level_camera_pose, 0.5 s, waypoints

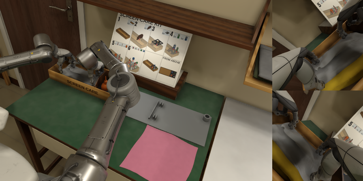R -161 767 969, 1 100 1, 28 -2 96, 68, tips 12 7 134, 26 91 135, 7 92 136, -11 44 71. L -333 768 1050, 1 100 2, -56 2 -83, 65, tips 12 -11 134, 25 -90 136, 7 -93 136, -11 -43 71. Base. Camera 800, 6 65 76, 100 -9 0
R460692492501600501528498596068t500500500i500500500m500500500r500500500 L417692512501600502444502417065t500500500i500500500m500500500r500500500 B500500500

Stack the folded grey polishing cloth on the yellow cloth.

R460684492501600501528498596063t501504500m500499499r500500501 L416684512501600502444502417064t500501500i500499500m500502500r500500501
